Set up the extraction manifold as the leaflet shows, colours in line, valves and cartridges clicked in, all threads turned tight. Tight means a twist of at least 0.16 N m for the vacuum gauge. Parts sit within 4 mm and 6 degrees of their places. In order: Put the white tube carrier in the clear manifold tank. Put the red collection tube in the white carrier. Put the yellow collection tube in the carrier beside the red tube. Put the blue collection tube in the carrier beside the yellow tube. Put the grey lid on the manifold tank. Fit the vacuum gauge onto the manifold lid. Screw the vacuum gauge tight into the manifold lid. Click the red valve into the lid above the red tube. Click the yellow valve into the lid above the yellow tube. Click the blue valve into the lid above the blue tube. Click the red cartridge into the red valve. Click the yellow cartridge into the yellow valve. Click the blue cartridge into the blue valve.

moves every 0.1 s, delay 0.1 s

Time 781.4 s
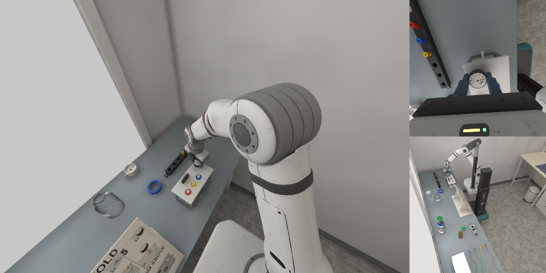C545 R490655350500600500564500423039e523531291 E533546

R500500500500553501500
R500500500500553501500
R500500500500553501500
R500500500500553501500
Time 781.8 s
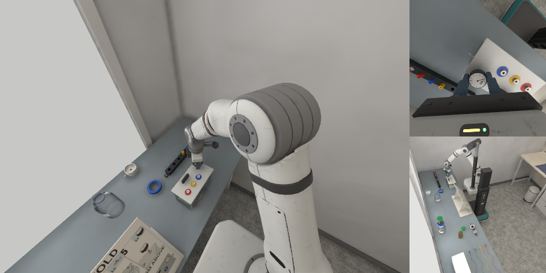C545 R490655350500600500492500400039e523531291 E533546

R500500500500553501500
R500500500500549500500
R500500500500531500500
R500500500500512500500
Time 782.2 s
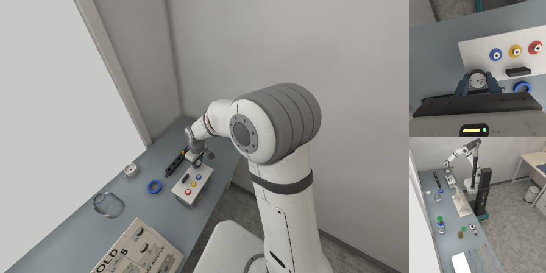C545 R490655350500600500428500430039e523531291 E533546

hold
hold
R500500500500500500510
hold
hold
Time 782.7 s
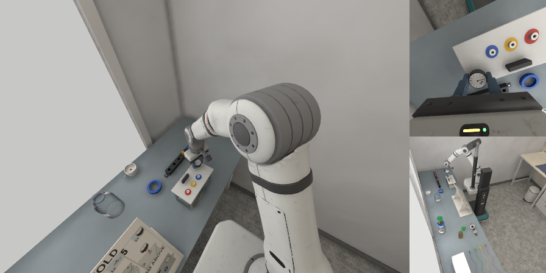C545 R490655350500600500425500434039e523531291 E533546

hold
R500500500500496500500
R500500500500478500500
R500500500500459500500
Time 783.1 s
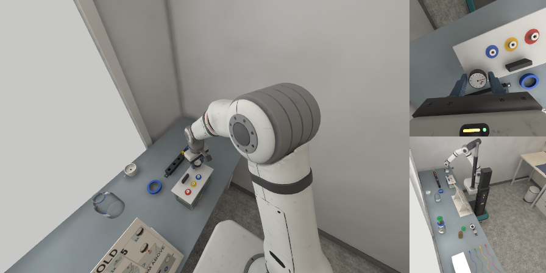C545 R490655350500600500429500430049e523531291 E533546

R500500500500449500500
R500500500500447500500
R500500500500447500500
R500500500500448500500
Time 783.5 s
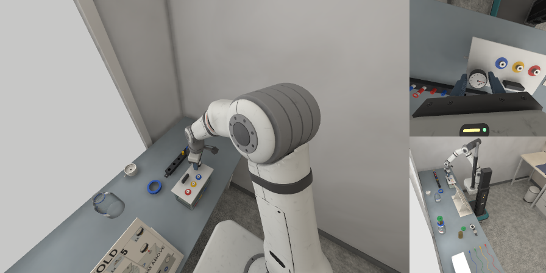C545 R490655350500600500495500400049e523531291 E533546

R500499500500448499500
R500499500501447499500
R500500499500447500500
R500500499500447500500
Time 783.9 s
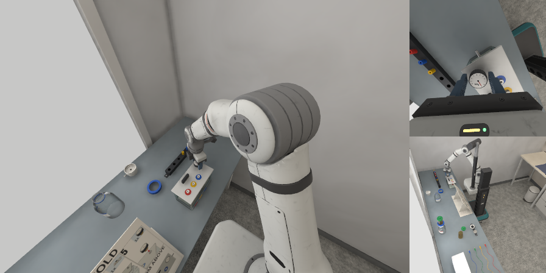C545 R490655350500600500566500425049e523531291 E533546

R500500500500447500500
R500500500500447499500
R500500500500447499500
R500500500500447500500
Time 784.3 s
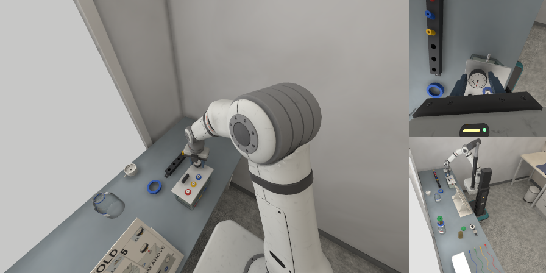C545 R490655350500600500600500493049e523531291 E533546

R500499500500447500500
R500499500500447499500
R500500500500447499500
R500500500500447500500
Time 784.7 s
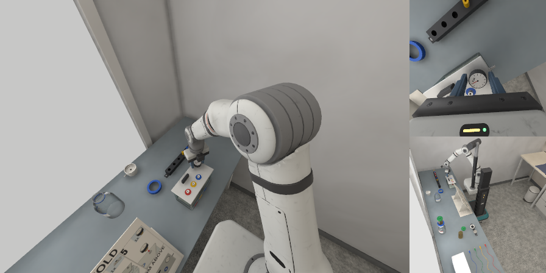C545 R490655350500600500576500565049e522531291 E533546

R501500500500448500500
R500500500500448500500
R500500500500447500500
R500500500501447500500
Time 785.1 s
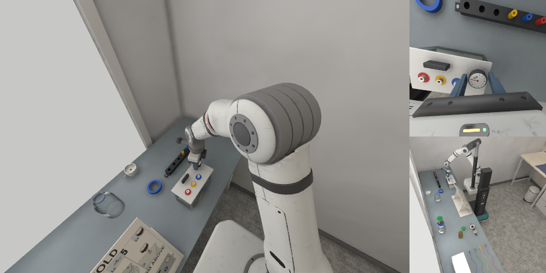C545 R490655350499600500509500600049e523531291 E533546

R500500500501447499500
R500499500500447499500
R500499500500447499500
R500500500500447500500
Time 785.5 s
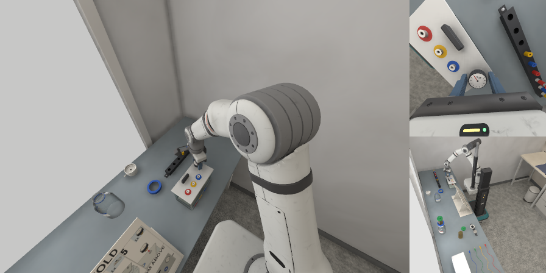C545 R490655350500600500436500577049e523531291 E533546

R500500499500447500500
R500500500500447500500
R500500500500447500500
R500500500500451500500
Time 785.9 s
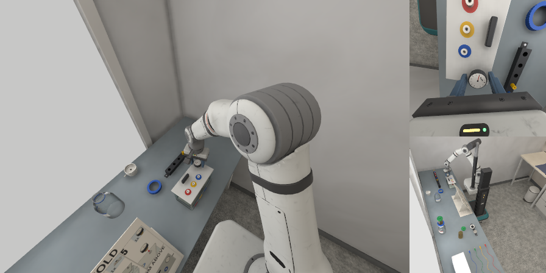C545 R490655350500600500401500510049e523531291 E533546

R500500500500469500500
hold
hold
R500500500500500500500
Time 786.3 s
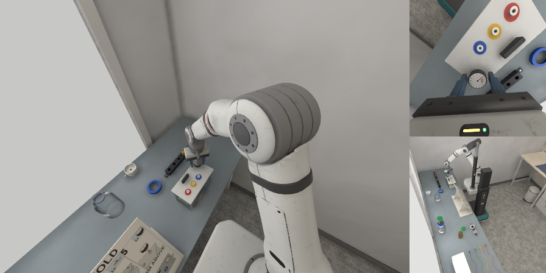C545 R490655350500600500404499473049e523531291 E533546

hold
R500500500500500500496
hold
R500499500500500500496
R500499500500500500496
R500500500501500500496
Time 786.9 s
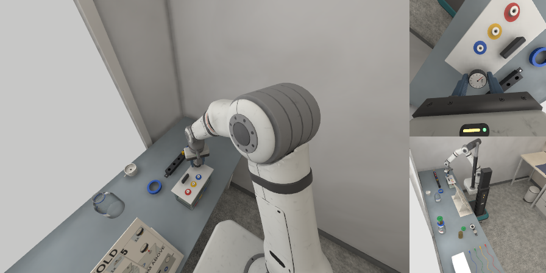C545 R490655350500600500404499473041e523531291 E533546

R500500500500500500496
R500500500500500500500
R500500500500500500496
hold
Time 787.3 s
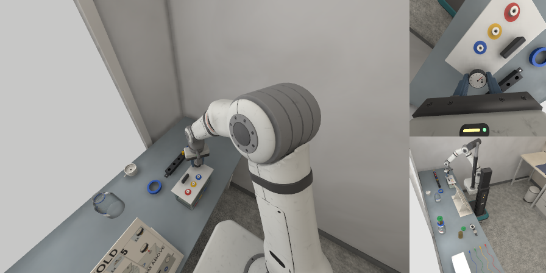C545 R490655350500600500404500473039e523531291 E533546

hold
R500500500500504500506
R500500500500522500500
R500500500500542500500
R500500500500552500500
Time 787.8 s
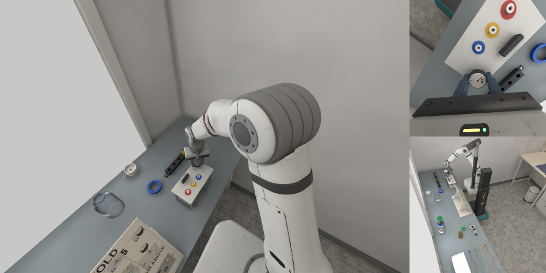C545 R490655350500600500400500494039e523531291 E533546

R500500500500554500500
R500500500500554501500
R500500500500554501500
R500500500500555501500
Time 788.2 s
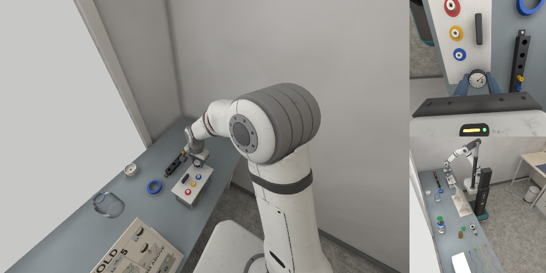C545 R490655350500600500426500567039e523531291 E533546

R500500500500555501500
R500500500500554501500
R499500500500554501500
R499500500500554501500
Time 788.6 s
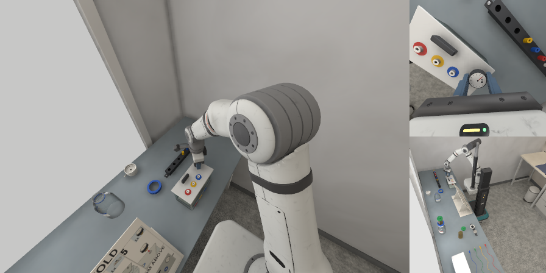C545 R490655350500600500496500600039e523531291 E533546

R500500500500554500500
R500500500500554500500
R500500500500555501500
R500500500500555501500
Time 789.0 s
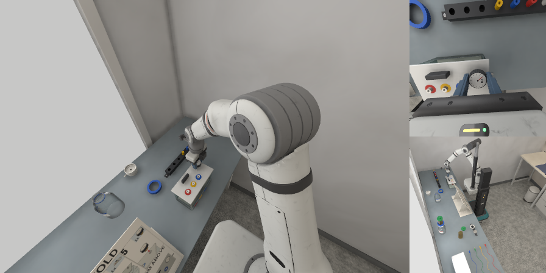C545 R490655350500600500568500573039e523531291 E533546

R500500500500554501500
R500500500500554501500
R500500500500554501500
R500500500500555501500
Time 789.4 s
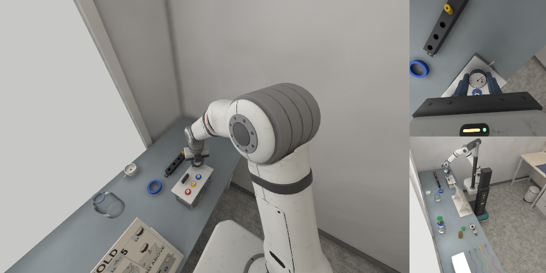C545 R490655350500600500600500502039e522531291 E533546

R500500501500552501500
R500500500500534501500
hold
R499500500500504500500
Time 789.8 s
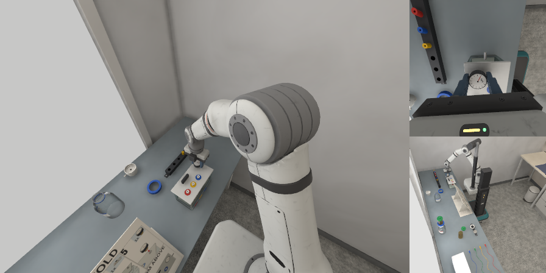C545 R490655350500600500585500448040e523531291 E533546

hold
hold
R499500500500501500510
hold
hold
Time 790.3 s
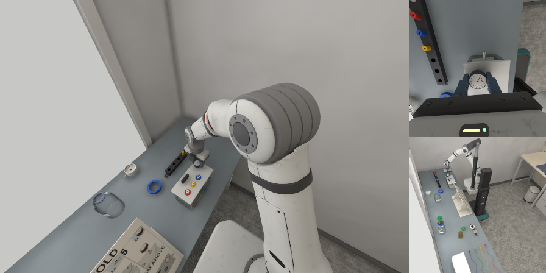C545 R490655350500600500585500447039e522531291 E533546

R500500500
hold
hold
hold
R500491500
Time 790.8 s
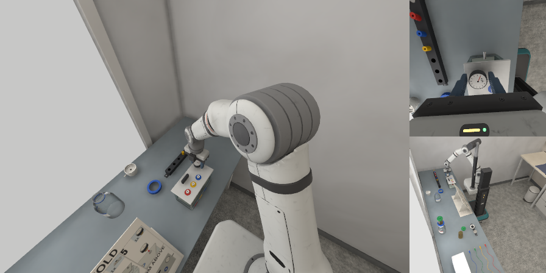C545 R490655350500600500584500446049e523531291 E533546

R500482500
R500477500500499500500
R500480502501498500500
R498488509502493499500
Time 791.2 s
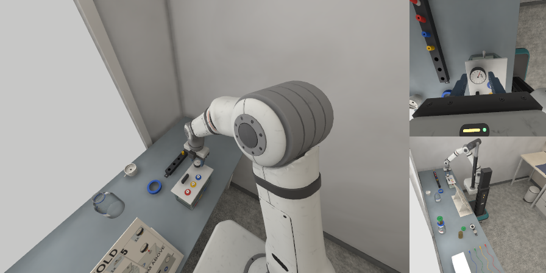C545 R490648351500600500585500447049e525528287 E533546

R497496515502488498500
R496502520502484498500
R496504523503482499478
R495505524504481499500
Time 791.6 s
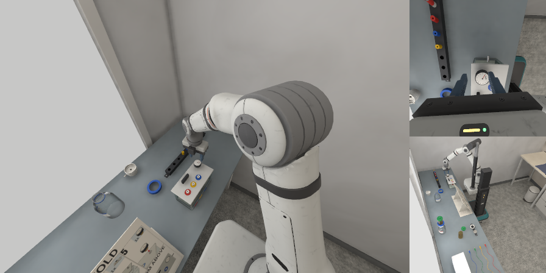C545 R489646357501600503593500464049e523531290 E533546

R495506524504481499500
R495507524504481499500
R495508525505481499500
R495508524505481500500
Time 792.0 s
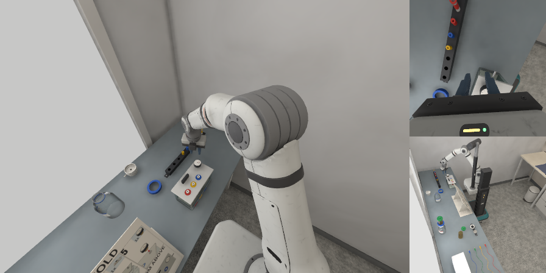C545 R487649368501600510600500491027e521535296 E533546

R494508524504481500500
R494508524504481500500
R494508524504481501500
R494508523504481501500
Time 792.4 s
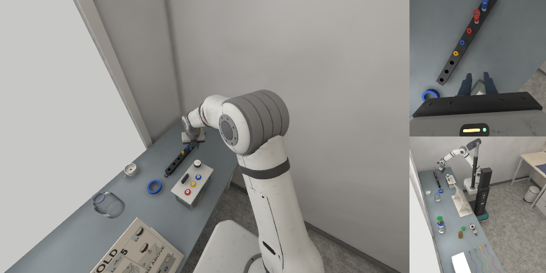C545 R484653378497599515598500520027e520540302 E533546

R494507523504481501500
R494507524504481502500
R494508524504481502500
R494508523504481502500
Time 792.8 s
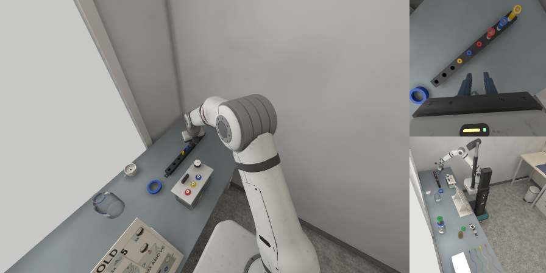C545 R482656388490598519589500546027e519546308 E533546

R493508523504481502500
R493508523503481503500
R493508522503481503500
R494508522503481503500
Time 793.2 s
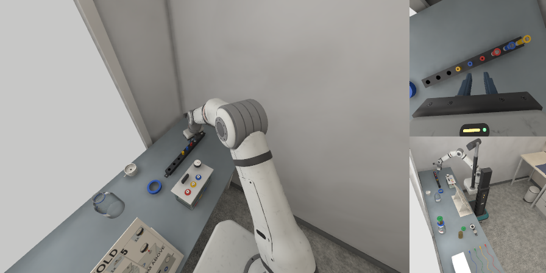C545 R479660398481596519572501569027e520553315 E533546

R495508520503483503500
R496510516502487502500
R496512510502490501500
R498514505501495501500
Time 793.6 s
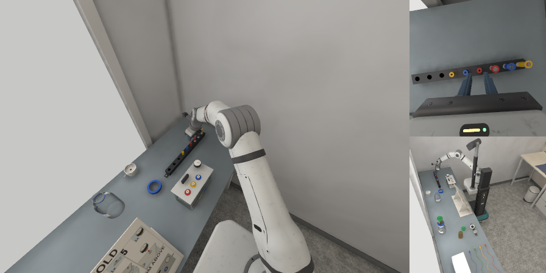C545 R477664406474595517555500583027e520561321 E533546

R500514502
R500509500
hold
hold
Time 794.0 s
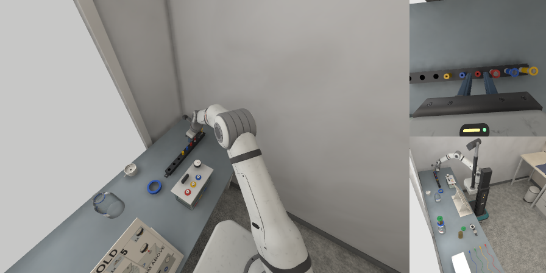C545 R476669406472595517553500585027e520563322 E533546

hold
R500500500
hold
R500500500
hold
R500501500
R500506500
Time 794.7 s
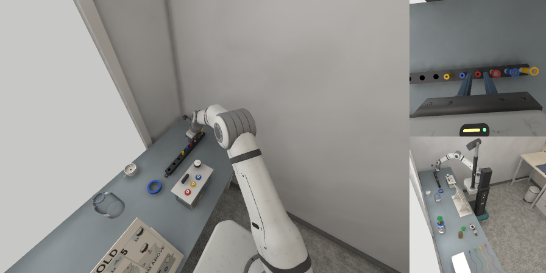C545 R476669407472595517553500585027e520563322 E533546

R499512501
R498519501
R499524500
R499520500
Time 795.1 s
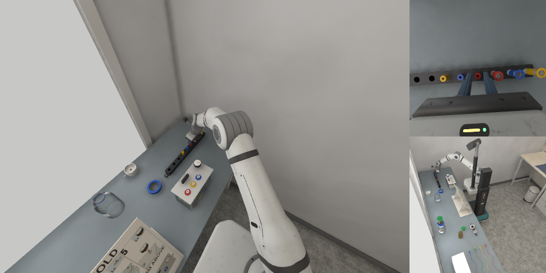C545 R476676407472595517553500585027e519567324 E533546

R500513500
R500506500
hold
hold
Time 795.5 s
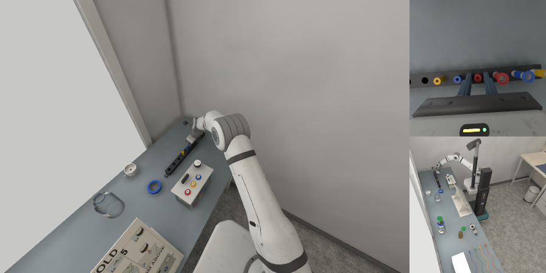C545 R476680407472595517553500585027e518570325 E533546

R500500500500499500473
hold
R500500500500500500500
hold
hold
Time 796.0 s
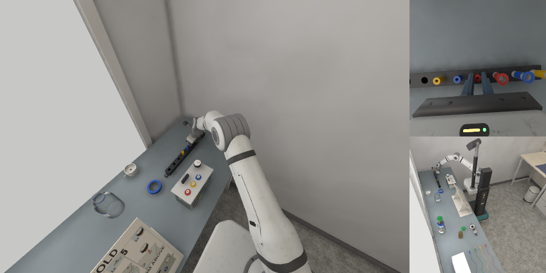C545 R476680407472595517553500585016e518570326 E533546

hold
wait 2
R500491500
R500483498
R501478489500499500500
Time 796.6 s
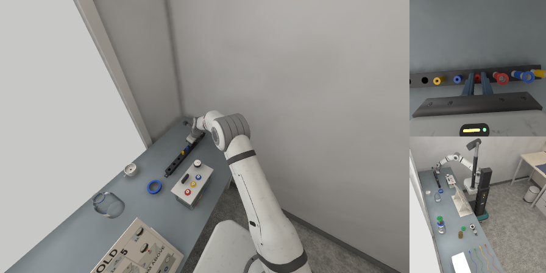C545 R476678407472595517553500585015e519567324 E533546

R501477478500498500500
R501476465500497500500
R502476454500497500500
R502477448499496500500
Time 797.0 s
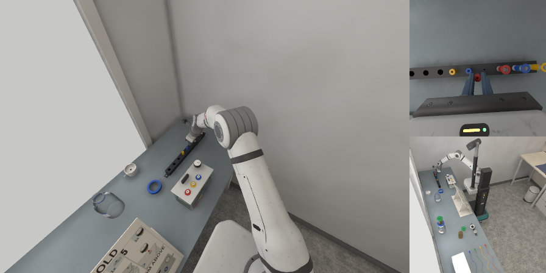C545 R476668396472594517550499587015e520553315 E533546

R502478448499496500500
R502479448499496500500
R502478447500496500500
R502478447500496500500
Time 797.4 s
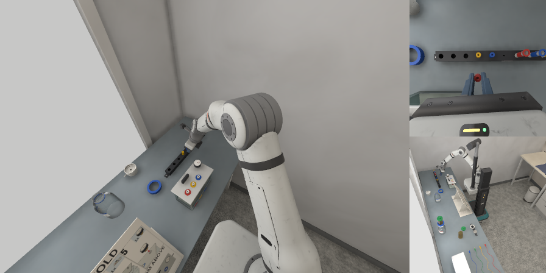C545 R477659374471594515545500589015e523537300 E533546

R503479448499495500500
R502481448499495500500
R502483447499496500500
R502486445499496499500
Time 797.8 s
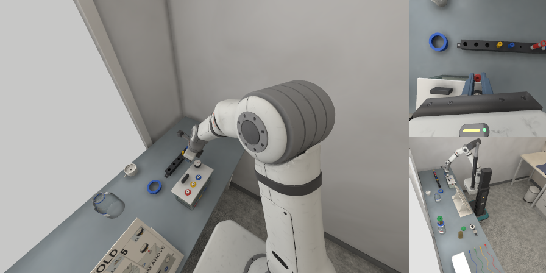C545 R478650351470594513539500592015e527526283 E533546

R502491444499495500500
R502496444500495500500
R502499447500496500500
R502503456499497500500
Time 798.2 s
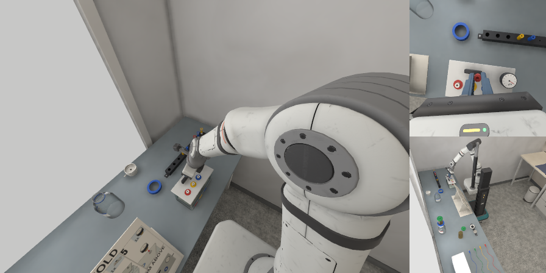C545 R479647328469594512533499594015e531519268 E533546

R502507468499497500500
R501511484
R500512494
R499508499
